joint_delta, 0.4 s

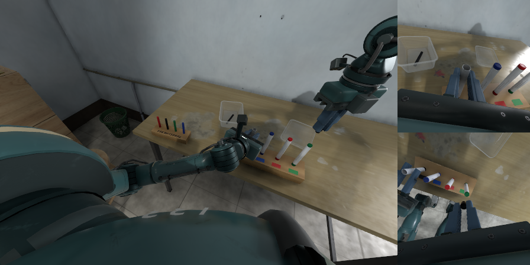R joints 107 29 -99 84 -75 91 -160, 511 -133 222, -1 0 -100, 56 -83 0, 12. L joints 26 21 -53 117 -16 -65 50, 514 25 113, 91 -24 -34, -26 -97 -1, 16. Torso joints 286. Base. Camera 101 36 495, 62 31 -72, 45 -89 0

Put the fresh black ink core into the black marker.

R500500500501500500500488 L493505500517497492499510 B500500500
